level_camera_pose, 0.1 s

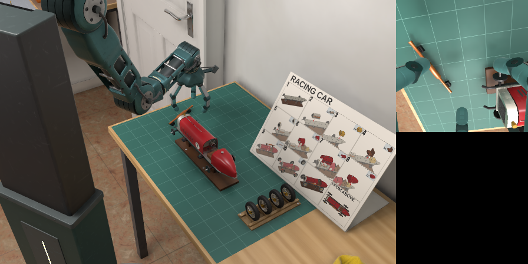R -37 899 1291, -1 100 -2, -12 -2 -99, 94, tips 0 -55 152, 47 27 152, -48 28 153. Base. Camera 997, -1 62 78, 100 2 0
R491725573499600498488498401094t500500500i500500500m500500500 B500500500

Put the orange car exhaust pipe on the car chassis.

R489730578500600500489500401094
